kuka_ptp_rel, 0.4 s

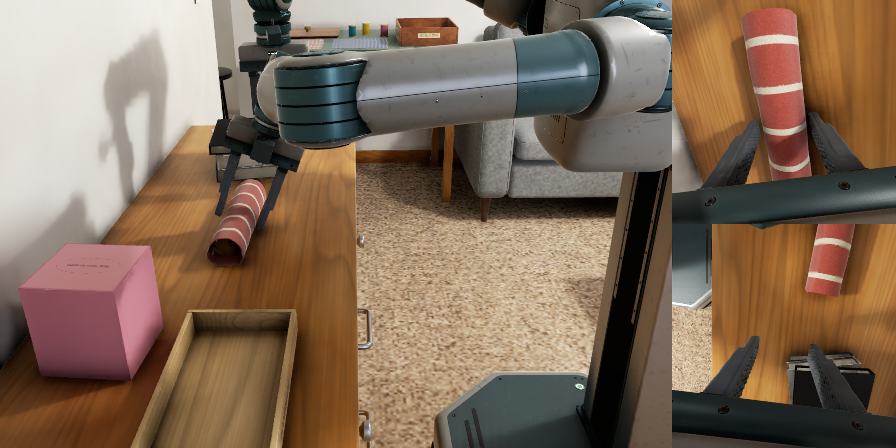R joints 115 32 -117 101 -71 73 -28, 603 -167 125, -1 1 -100, 100 0 -1, 65. L joints 89 21 -98 103 66 -80 -4, 655 35 30, 37 0 -93, -93 0 -37, 65. Torso joints 614. Base. Camera 443 1077 499, 4 -90 -42, -100 -3 -2

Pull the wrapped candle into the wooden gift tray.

R: PTP_REL {A1 0.18, A2 0.36, A3 -0.01, A4 0.64, A5 -0.46, A6 -0.13, A7 0.35}
L: PTP_REL {A1 0.03, A2 0.00, A3 0.17, A4 -0.29, A5 0.66, A6 -0.04, A7 -0.45}
